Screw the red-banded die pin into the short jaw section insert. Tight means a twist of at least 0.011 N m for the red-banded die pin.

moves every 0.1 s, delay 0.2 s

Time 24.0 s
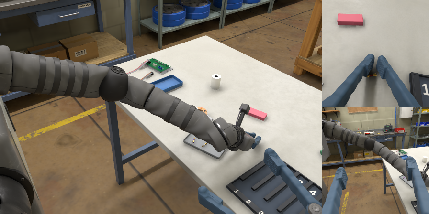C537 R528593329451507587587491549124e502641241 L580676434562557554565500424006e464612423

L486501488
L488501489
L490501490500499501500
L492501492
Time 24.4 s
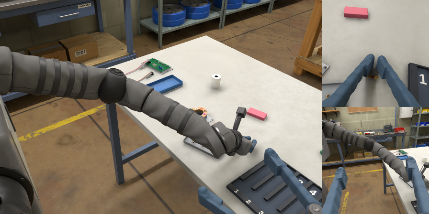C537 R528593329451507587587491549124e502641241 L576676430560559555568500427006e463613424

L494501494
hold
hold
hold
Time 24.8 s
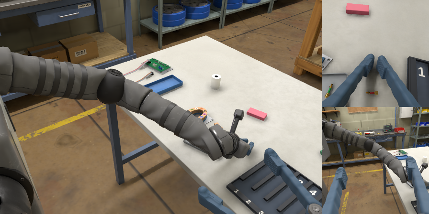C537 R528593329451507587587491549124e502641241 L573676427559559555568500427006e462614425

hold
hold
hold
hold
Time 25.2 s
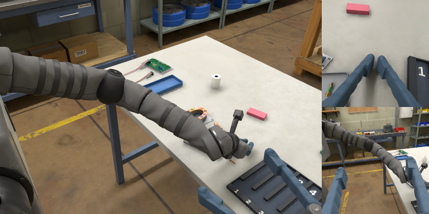C537 R528593329451507587587491549124e502641241 L573676427559559556569500427006e462614425

hold
hold
hold
hold
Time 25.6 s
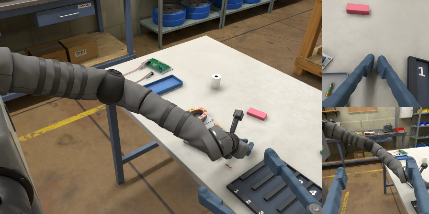C537 R528593329451507587587491549124e502641241 L573676427559559556569500427006e462614425

hold
hold
hold
hold
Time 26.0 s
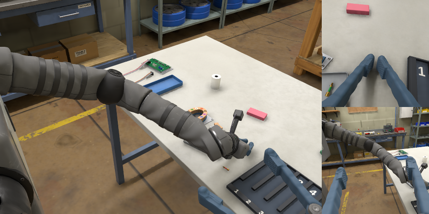C537 R528593329451507587587491549124e502641241 L573676427559559556569500427006e462614425

hold
hold
L498499498499503503504
L496495495499507505497
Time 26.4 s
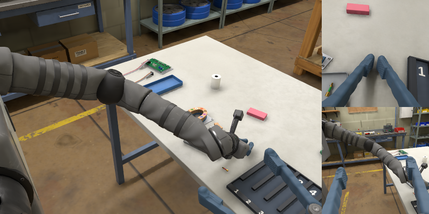C537 R528593329451507587587491549124e502641241 L573676427559559556569500427006e462614425

L493491492499512509500
L492487491499515511497
L490489490499517513500
L490491489499518514500
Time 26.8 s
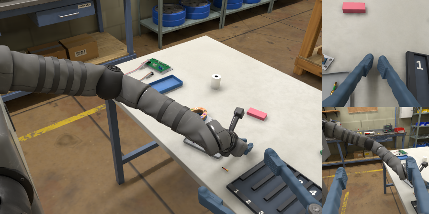C537 R528593329451507587587491549124e502641241 L571674425559564548559505420000e460611431

L489495489499519515500
L489497489499519515500e497480515
L489499489499519514500
L489500490499518514500
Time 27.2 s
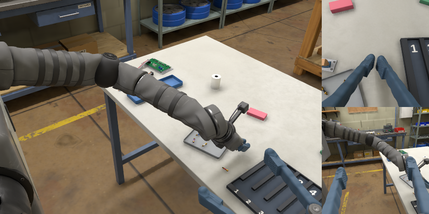C537 R528593329451507587587491549124e502641241 L567671421557575535539513409004e458605438

L488500489499518514500
L488500489499518514500
L488500489499518514500
L488500489499518515500
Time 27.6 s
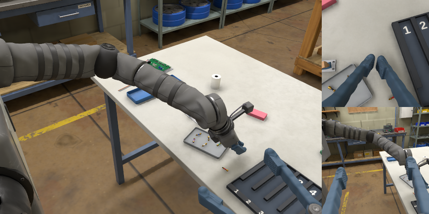C537 R528593329451507587587491549124e502641241 L563671417550584523515517403004e458601441

L488501489499518515500
L488500489499519514500
L488500489499519514500
L488500489499518514500
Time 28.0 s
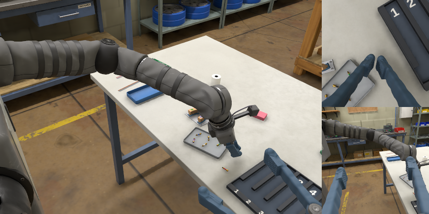C537 R528593329451507587587491549124e502641241 L559671414539591512491517402004e459598441

L487500489499518515500
L487500489500518515500
L487500490500518514500
L488500489499518514500
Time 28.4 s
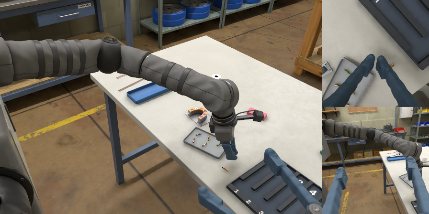C537 R528593329451507587587491549124e502641241 L554671410524597505467513407004e462596438

L488500490499518514500
L488500490499518514500
L489499492500515512500
L491499493500512509500
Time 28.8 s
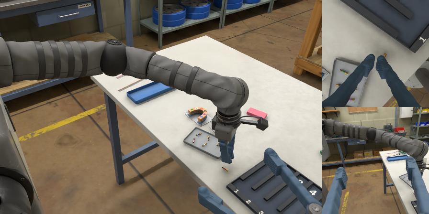C537 R528593329451507587587491549124e502641241 L550672407511599501448506415004e465595434

L495500496500507506500
hold
hold
hold
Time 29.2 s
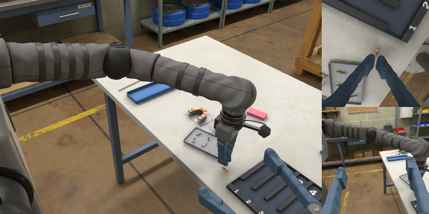C537 R528593329451507587587491549124e502641241 L548671405500600500437500422004e468595428

L503509497500502500500
L505517494500503500500
L505522493500503500500
L504520495
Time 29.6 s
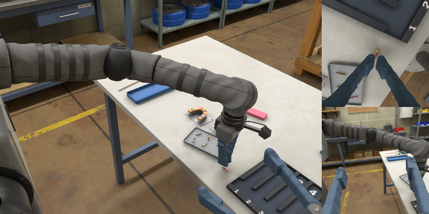C537 R528593329451507587587491549124e502641241 L549674404499600499435499424004e469596426

L502518497500501499500e499517490
L501516500e496523491
L499513500e496522493
L499514500500500500500
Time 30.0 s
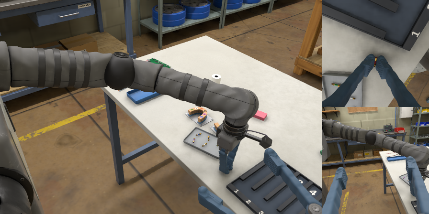C537 R528593329451507587587490549124e502641241 L550679403500600500434500425003e469601422

hold
hold
hold
L499505500
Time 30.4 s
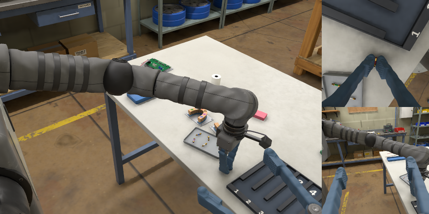C537 R528593329451507587587490549124e502641241 L550679403500600500434500425003e469604421

L499496500
L499488500
L500481499
L500483500
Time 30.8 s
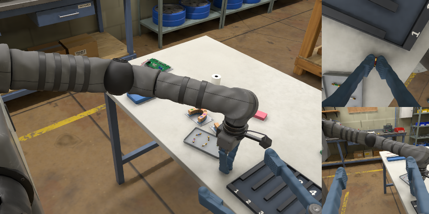C537 R528593329451507587587491549124e502641241 L549678403500600500434500425003e469603422

hold
hold
hold
hold
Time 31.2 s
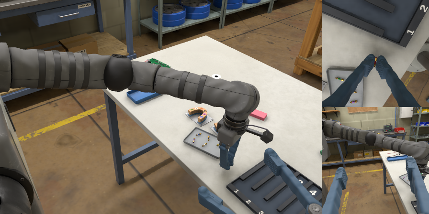C537 R528593329451507587587491549124e502641241 L549673403500600500434500425004e469601423

L498499503500496500500
L496499506500492500500
L492498511500486500500
L489498515500481500500
L488498517500478500500
